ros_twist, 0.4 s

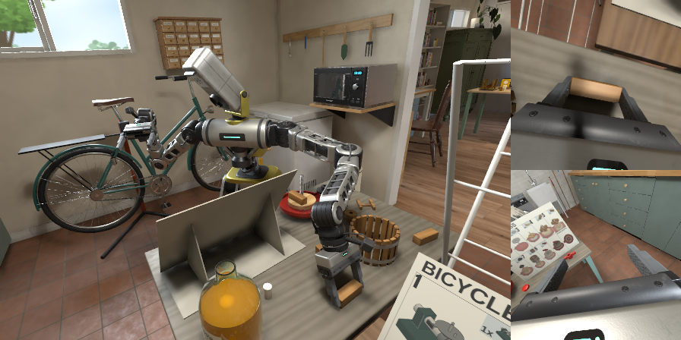R 304 -337 295, 85 34 -41, 35 -93 -3, 110. L 552 481 20, 23 30 -93, 80 -61 0, 81. Base. Camera 1074 446 570, -87 -32 -39, -32 95 -6

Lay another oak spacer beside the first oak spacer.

right_twist: {linear: {x: 0.000, y: 0.000, z: 0.000}, angular: {x: 0.00, y: 0.00, z: 0.00}}
right_gripper: {position: 0.110}
left_twist: {linear: {x: -0.021, y: -0.012, z: 0.111}, angular: {x: -0.02, y: 0.03, z: -0.27}}
left_gripper: {position: 0.060}
cmd_vel: {linear: {x: 0.000, y: 0.000}, angular: {z: 0.000}}
